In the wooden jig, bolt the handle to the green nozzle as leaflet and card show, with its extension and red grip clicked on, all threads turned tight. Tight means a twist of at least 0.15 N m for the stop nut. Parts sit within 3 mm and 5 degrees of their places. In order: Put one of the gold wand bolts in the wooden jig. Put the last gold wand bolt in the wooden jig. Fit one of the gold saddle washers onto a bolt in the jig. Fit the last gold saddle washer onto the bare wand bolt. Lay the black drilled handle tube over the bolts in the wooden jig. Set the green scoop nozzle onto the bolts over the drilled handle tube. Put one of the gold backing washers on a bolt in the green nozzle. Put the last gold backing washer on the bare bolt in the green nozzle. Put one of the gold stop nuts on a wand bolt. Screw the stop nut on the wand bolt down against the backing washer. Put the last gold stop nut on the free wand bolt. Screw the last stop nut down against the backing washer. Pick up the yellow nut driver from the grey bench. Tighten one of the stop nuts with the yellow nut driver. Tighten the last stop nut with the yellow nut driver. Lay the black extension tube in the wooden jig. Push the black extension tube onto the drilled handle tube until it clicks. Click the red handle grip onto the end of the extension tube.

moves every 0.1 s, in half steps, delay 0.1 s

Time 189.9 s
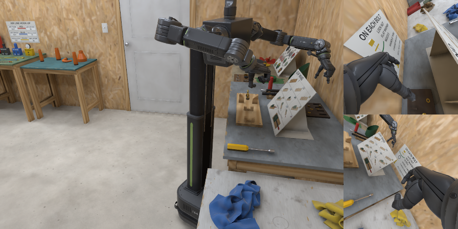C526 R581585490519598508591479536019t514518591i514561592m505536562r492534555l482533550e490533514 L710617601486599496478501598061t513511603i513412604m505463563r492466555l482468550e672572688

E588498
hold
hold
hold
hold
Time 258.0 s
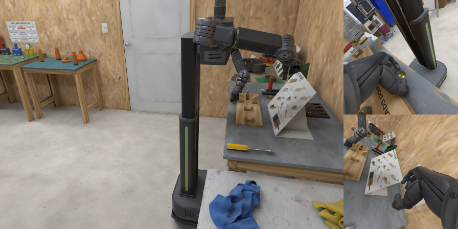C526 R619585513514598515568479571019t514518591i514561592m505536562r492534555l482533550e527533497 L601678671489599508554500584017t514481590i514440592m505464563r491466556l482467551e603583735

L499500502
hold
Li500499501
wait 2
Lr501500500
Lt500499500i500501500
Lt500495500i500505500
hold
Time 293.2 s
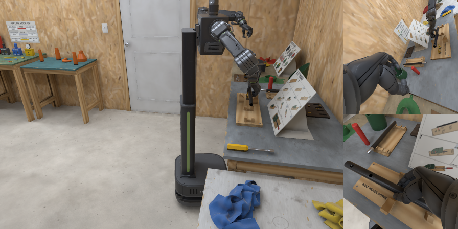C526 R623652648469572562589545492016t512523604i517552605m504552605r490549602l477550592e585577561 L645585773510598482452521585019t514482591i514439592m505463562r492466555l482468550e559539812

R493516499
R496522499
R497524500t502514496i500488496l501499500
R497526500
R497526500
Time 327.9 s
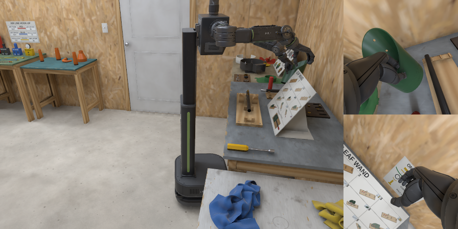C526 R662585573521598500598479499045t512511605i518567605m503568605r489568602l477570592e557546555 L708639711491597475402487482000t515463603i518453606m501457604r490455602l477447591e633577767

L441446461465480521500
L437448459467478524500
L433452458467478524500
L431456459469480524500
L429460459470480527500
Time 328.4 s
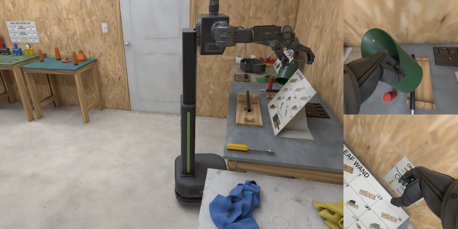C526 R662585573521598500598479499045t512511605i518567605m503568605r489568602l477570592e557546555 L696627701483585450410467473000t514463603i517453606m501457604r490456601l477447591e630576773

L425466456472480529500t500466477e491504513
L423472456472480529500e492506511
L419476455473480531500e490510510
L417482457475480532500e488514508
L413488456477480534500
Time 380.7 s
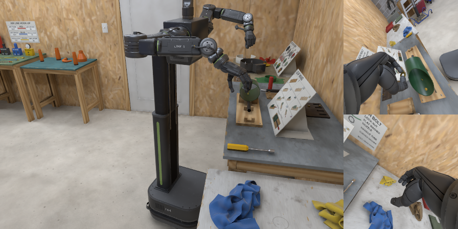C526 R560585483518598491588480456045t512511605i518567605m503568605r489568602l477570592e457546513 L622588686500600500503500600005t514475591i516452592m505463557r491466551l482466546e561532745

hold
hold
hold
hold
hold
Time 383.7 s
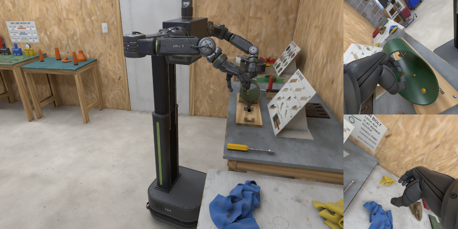C526 R559585484518598491587479456045t512511605i518567605m503568605r489568602l477570592e456546513 L629640675500600499524501597005t515475591i516452592m505463557r492466550l482466546e583566737

L494536501491496504500
L483548473504500499500
L479560452513502495500
L482568447515502494500
L489566457
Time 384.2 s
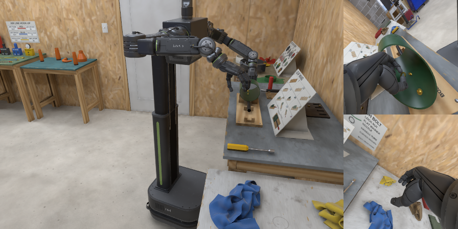C526 R559585484518598490587479456045t512511605i518567605m503568605r489568602l477570592e456546513 L628649673498600496523504597005t515475591i516452592m505463557r492466550l482466546e582575735

L494546475503500497500
hold
hold
hold
hold
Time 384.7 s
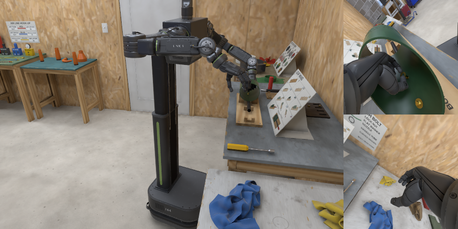C526 R559585484518598491587479456045t512511605i518567605m503568605r489568602l477570592e456546513 L626658667500600500523500597005t515475591i516452592m505463557r492466550l482466546e583583731

L498500500
L498502500
L500506502502502501500
L500510502
L500512502502502501500
L498514500
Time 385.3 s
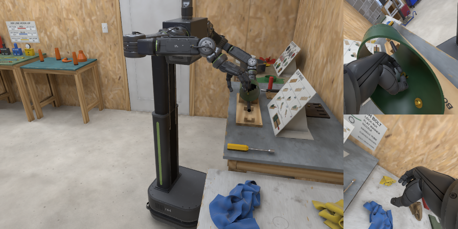C526 R559585484518598491587479456045t512511605i518567605m503568605r489568602l477570592e456546513 L627659667500600501524499597005t515475591i516452592m505463557r492466550l482466546e583584730

L498514500
L499512502
L499512502
L499514502
L498514500
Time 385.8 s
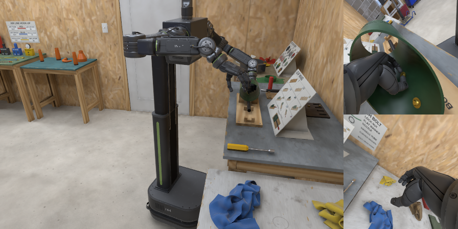C526 R559585484519598491587479456045t512511605i518567605m503568605r489568602l477570592e456546513 L627662667499600502524499597005t515474591i516452592m505463557r492466550l482466546e583586729

L499510502
L499506502
L498500500
L499498502
hold
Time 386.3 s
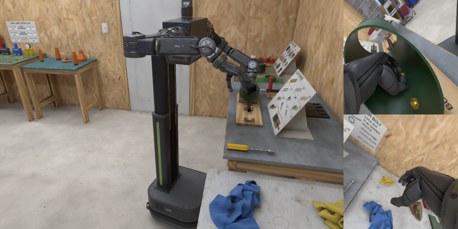C526 R559585483519598491587479456045t512511605i518567605m503568605r489568602l477570592e456546513 L627664667499600502524499597005t515474591i516452592m505463557r492466550l482466546e583588728

hold
hold
hold
Ll501500499
Lt500498499i500502499
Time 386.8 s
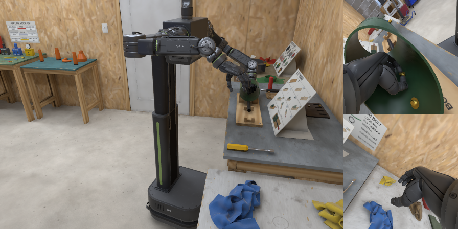C526 R559585484519598491587479456045t512511605i518567605m503568605r489568602l477570592e456546513 L627664667499600502524499597005t515474591i516452592m505463557r492466550l482466546e583588728

Lt500501500i500499500l500500501
Ll500500501
Lt500502500i500498500
Lt500503500i500497500
Lt500504500i500496500
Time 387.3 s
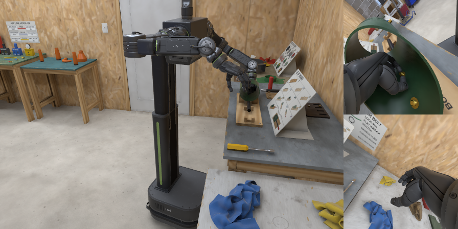C526 R559585484518598491587479456045t512511605i518567605m503568605r489568602l477570592e456546513 L627664667499600502524499597007t515475591i515450592m505463557r492466550l482466546e583588728

L498500500t499505500i499492499m500500503r500500502l500500501
Lt500502500m500501504r500501503l500501502
Lm500501504l501501502
Lt500499500i499499500m500500503r500501502l501501502
Lr500500502
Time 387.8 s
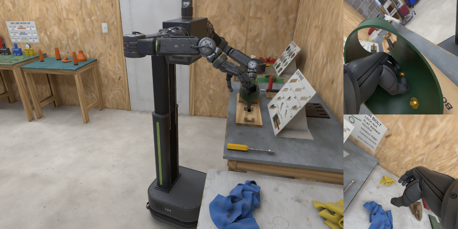C526 R559585484518598491587479456045t512511605i518567605m503568605r489568602l477570592e456546513 L627664667499600502524499597014t515479591i514442591m505464561r492467553l482467548e583588728

Ll500500501
Ll500500501
Lr500500501
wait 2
L500474508
L501446520
L503416545t500497499i501503499m500500499l500500499
L504396565t500499500i500502500m500500501l501500500
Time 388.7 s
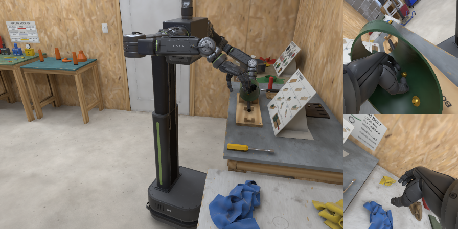C526 R559585484518598491587479456045t512511605i518567605m503568605r489568602l477570592e456546513 L627660668499600502524499597014t514479591i514442592m505463562r492467555l482467550e583585730

L507378568499500502500t500498499i500502499m500501500
L508366556t500500501i500500501m500500501l500500501
L513354526
L515346496500500502500t500501500
L509342479
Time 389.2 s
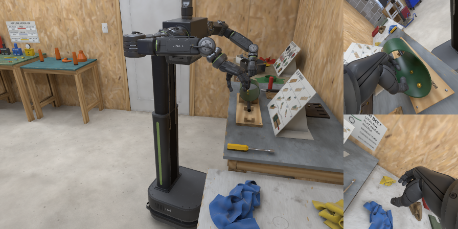C526 R559585484519598490587479456045t512511605i518567605m503568605r489568602l477570592e457546513 L629635680499600501524499597011t514477591i514444592m505463562r492467555l482467550e584556738

L497342474
L486352477500500500500
L481370482
L483412490
hold
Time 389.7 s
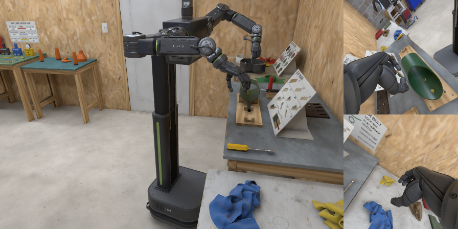C526 R559585484518598491587479456045t512511605i518567605m503568605r489568602l477570592e456546513 L629603675500600502524498597012t514478590i515444592m505463563r492467555l482467550e582530736

hold
hold
hold
hold
B503501500
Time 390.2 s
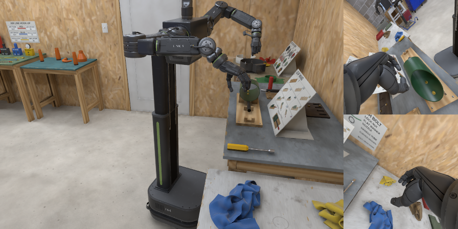C526 R559585484518598491588479456045t512511605i518567605m503568605r489568602l477570592e457546513 L629597674499600502524498597012t514478590i515444592m505463563r492467555l482467550e581528736

B510502500
B520504500
B531507501
B540510501
B547511501
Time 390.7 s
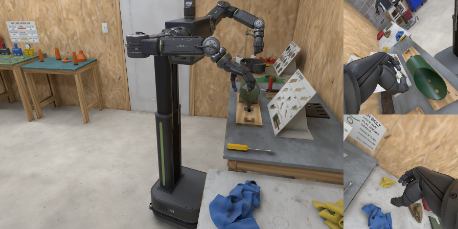C526 R565584482519598490587479456045t512511605i518567605m503568605r489568602l477570592e465546511 L634597673500600502524498597012t514478590i515444592m505463563r492467555l482467550e589528734

B552512501
B555513501
B556513501
B554512501
B549511501
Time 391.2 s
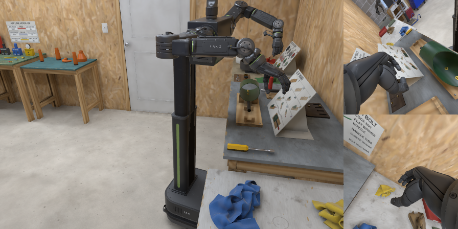C526 R595585475518598491588479457045t512511605i518567605m503568605r489568602l477570592e493546504 L664597666499600502523498597012t514478590i515444592m505463563r492467555l482467550e616528728

B543510501
B535508501
L491496504 B526506501
B515503500
hold
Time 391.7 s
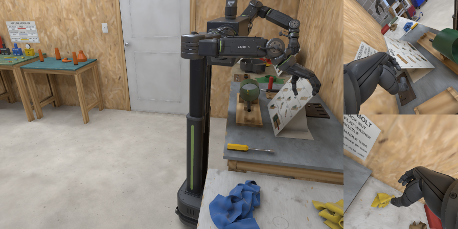C526 R618585470518598491588479457045t512511605i518567605m503568605r489568602l477570592e514546499 L686598661499600502523498597012t514478590i515444592m505463563r492467555l482467550e637527723

hold
hold
hold
hold
hold
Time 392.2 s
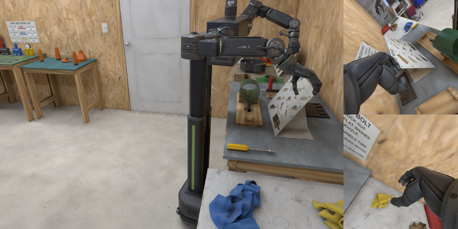C526 R617585470519598491588479457045t512511605i518567605m503568605r489568602l477570592e516546499 L685597661499600502523498597012t514478590i515444592m505463563r492467555l482467550e638528722

hold
hold
hold
hold
hold
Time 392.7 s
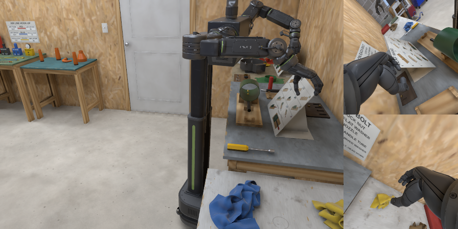C526 R618585470519598491588479457045t512511605i518567605m503568605r489568602l477570592e516546499 L686597661499600502523498597012t514478590i515444592m505463563r492467555l482467550e638528722

hold
hold
Le499510504
Le496520509
Le497534513
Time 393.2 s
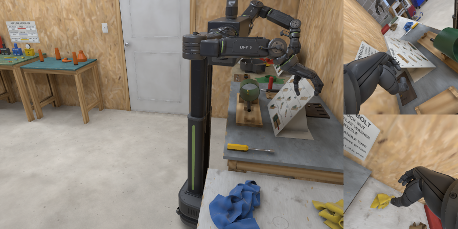C526 R618585470518598491588479457045t512511605i518567605m503568605r489568602l477570592e516546498 L686597661499600502523498597012t514478590i515444592m505463563r492467555l482467550e638528722

L506516499501494498500
L519538493503488497500
L535568485507480494500
L548592478506474492500
L556610476506468490500e518684498
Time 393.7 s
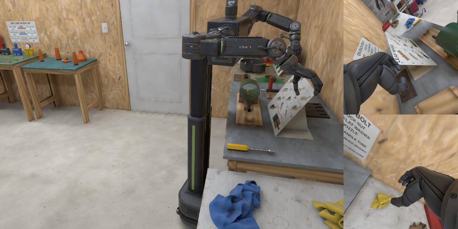C526 R618585470519598491588479457045t512511605i518567605m503568605r489568602l477570592e516546498 L689603660500600504517496598012t514478590i515444592m505463563r492467555l482467550e640537724

L563622478505464488500e508708484
L568628477503462489500
L570630474504462491500
L571630472502464491500
L574630475500466494500
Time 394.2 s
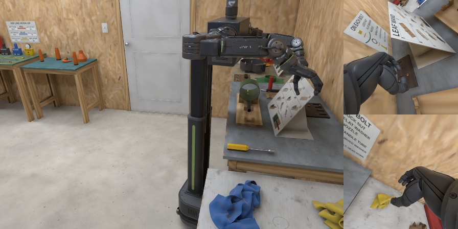C526 R618585470519598491588479457045t512511605i518567605m503568605r489568602l477570592e516546499 L703629655504600508492493599012t514478590i515444592m505463563r492467555l482467550e643575719

L575628479497468495500
L576628483495468497500
L573628478493468498500
L566624465494468500500
L533588440492470502500
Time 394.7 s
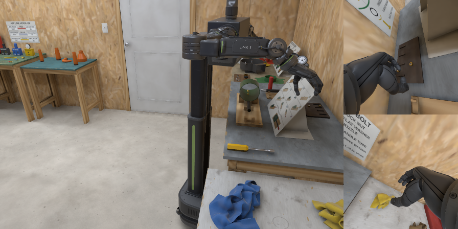C526 R618585470519598491588479457045t512511605i518567605m503568605r489568602l477570592e516546498 L720656650503600506468495595012t514478590i515444592m505463563r492467555l482467550e648596702

L496544419492474502500
L475524424492480502500
L472528445494488501500
L480530470496494501500
hold
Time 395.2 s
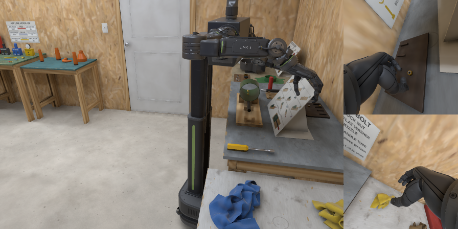C526 R618585470519598491588479457045t512511605i518567605m503568605r489568602l477570592e516546499 L721669636500600501452499588012t514478590i515444592m505463563r492467555l482467550e649604690

hold
hold
hold
hold
hold
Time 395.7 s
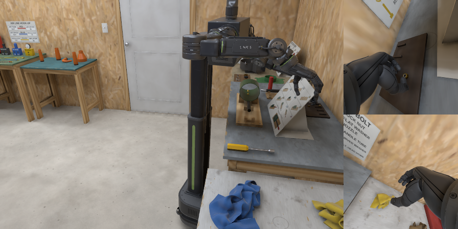C526 R618585470519598491588479457045t512511605i518567605m503568605r489568602l477570592e516546499 L720672635500600500451500587012t514478590i515444592m505463563r492467555l482467550e648605689

hold
L499498502
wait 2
L499500502
L497504503
L497508503
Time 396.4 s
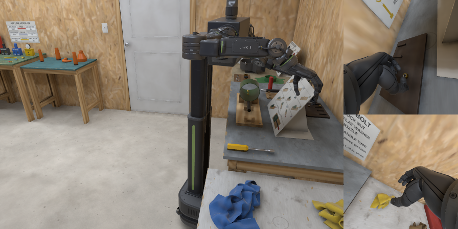C526 R618585470519598491588479457045t512511605i518567605m503568605r489568602l477570592e516546499 L720672635500600500451500587012t514478590i515444592m505463563r492467555l482467550e648605689

L496510501
L498512500
L498512500500498500500
L499512502
L499512502
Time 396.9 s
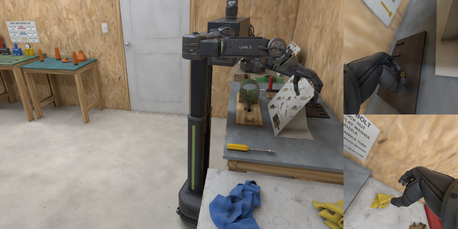C526 R618585470519598491588479457045t512511605i518567605m503568605r489568602l477570592e516546499 L720674635500600500451500587012t514478590i515444592m505463563r492467555l482467550e648606688

L498512500
L498512500
L499510502
L499498502i500499500
hold
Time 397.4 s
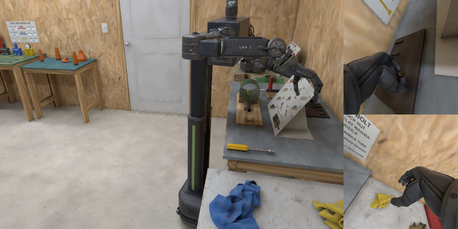C526 R618585470519598491588479457045t512511605i518567605m503568605r489568602l477570592e516546499 L720676635500600500450500587011t514478590i515445591m505463563r492467555l482467550e648607686

Li499499501
hold
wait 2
Lt500498500i500502500
Lt500495501i501505500
Li501505500
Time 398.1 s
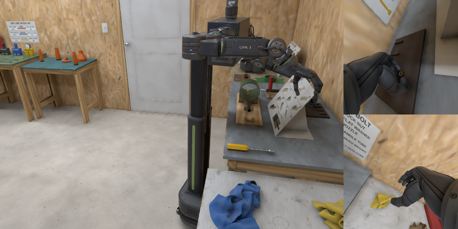C526 R618585470519598491588479457045t512511605i518567605m503568605r489568602l477570592e516546499 L720676635500600500451500587012t514478590i514444592m505463563r492467555l482467550e648607687

Lt500497500i501505500
Lt500498500i500505500
Li500505500
L499500502t500502499i500501499
L499502502t501499498i501503498m500500498r500500499l500500499
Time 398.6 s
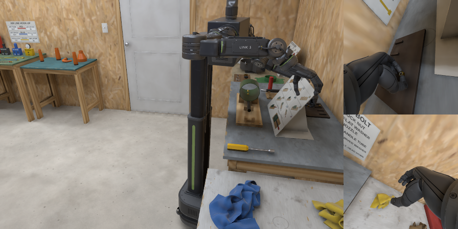C526 R618585470519598491588479457045t512511605i518567605m503568605r489568602l477570592e516546499 L720676635500600500451500587004t514473591i515450592m506463563r492467555l482467550e648607687

Lt501495497i501504497m500500497r500500497l501500498
hold
Lt500494498i500505498m500500497l501500498
L498500500i501506498m500500497r500500498l501500498
Lt500494498r500500498
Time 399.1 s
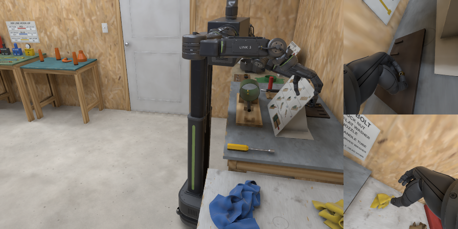C526 R618585470519598491588479457045t512511605i518567605m503568605r489568602l477570592e516546499 L720676635500600500451500587004t515473590i515451591m506463559r492467553l483467548e648607687

L499502502m500500497r500500498l500500498
Lr500500498l500500498
hold
Lm500500498r500499498l500500498
hold
hold
